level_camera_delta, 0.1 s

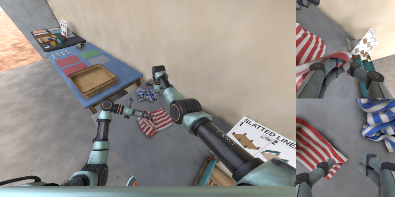R 64 577 530, 0 100 -1, 22 1 98, 45, tips 0 -32 145, 12 30 147, -12 30 147. L -7 521 328, 94 35 -3, 27 -77 -57, 0, tips 0 5 145, 12 -5 147, -12 -4 146. Base. Head 0 48. Camera 715, 0 74 67, 100 0 0

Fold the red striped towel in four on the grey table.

R500500500500500500501t500500500i500500500m500501500 L500500500t500471481i500523487m500523487 B500500500
